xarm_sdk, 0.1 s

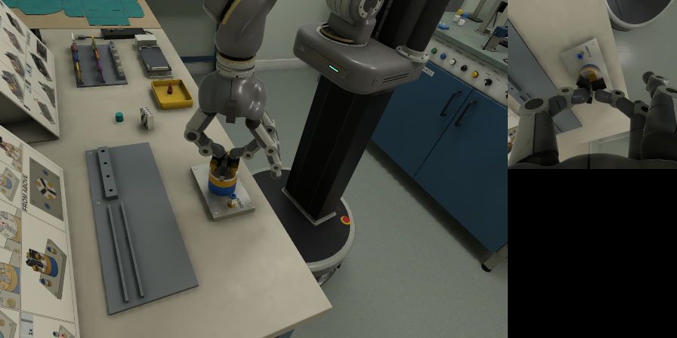R 555 212 949, -3 2 -100, -82 57 3, 8, tips 0 -18 157, 30 95 176, 0 14 160, -30 95 176. Base. Camera 841 601 1357, -51 -55 -66, -81 56 16
arm.set_servo_cartesian([554.8, 212.3, 949.3, 178.0, -0.2, -124.6])
arm.set_gripper_position(46)
arm.move_thumb(0.0, -17.9, 157.1)
arm.move_index(30.3, 94.8, 175.8)
arm.move_middle(0.0, 13.6, 159.6)
arm.move_ring(-30.3, 95.0, 175.6)
base.move(0.0, 0.0, 0.0)

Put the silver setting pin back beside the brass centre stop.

arm.set_gripper_position(132)
arm.move_thumb(0.0, -24.7, 157.9)
arm.move_index(30.3, 111.9, 167.0)
arm.move_middle(0.0, 22.2, 160.0)
arm.move_ring(-30.3, 113.9, 164.8)
base.move(0.2, 0.1, 0.0)
